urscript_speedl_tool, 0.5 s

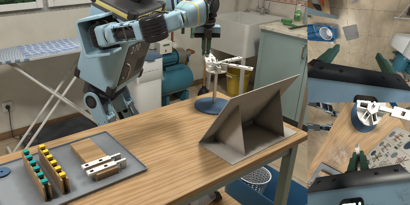R 231 447 1484, 0 100 1, 100 0 -2, 9. L 214 531 2173, 0 100 0, -41 0 91, 110. Base. Camera 770, 0 42 91, 100 0 0

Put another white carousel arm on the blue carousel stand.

speedl(in_tool([0.126, 0.140, 0.053, 0.01, 0.01, -0.20]), a=5) # right
rq_move(255) # right
speedl(in_tool([0.000, 0.000, 0.000, 0.00, 0.00, 0.00]), a=5) # left
rq_move(0) # left
set_base([0.000, 0.000, 0.000])
